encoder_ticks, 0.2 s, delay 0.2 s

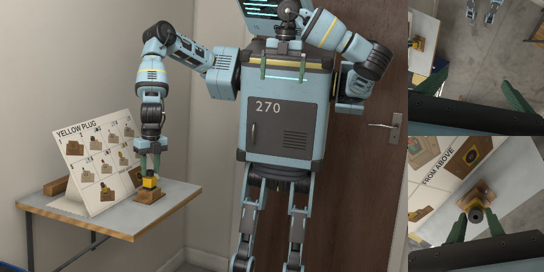R joints -41 144 7 103 -53 36 151, 423 -392 103, 0 0 -100, -78 63 0, 38. L joints 121 13 -69 88 113 -115 84, 365 28 463, 1 0 -100, 0 100 0, 110. Torso joints 513. Base. Camera 1971 245 714, -92 -27 -27, -29 96 5
1581,3684,2128,3217,1443,2463,3769,38,3425,2192,1262,3047,3332,743,3009,110,513,0,0,2048

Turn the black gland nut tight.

1537,3560,2270,3214,1265,2587,3355,38,3424,2193,1261,3047,3332,743,3007,110,513,0,0,2048
